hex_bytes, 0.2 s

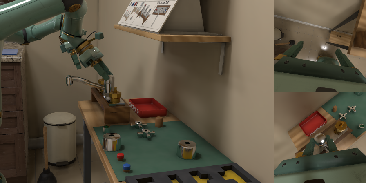R -102 249 1160, 67 73 -13, -18 0 -98, 39. L -279 266 1476, 33 94 10, 29 0 -96, 110. Base. Camera 385, 1 25 97, 100 -4 0

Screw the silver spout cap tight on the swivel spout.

8008028006FB800944BAC800800800800800800000800800800
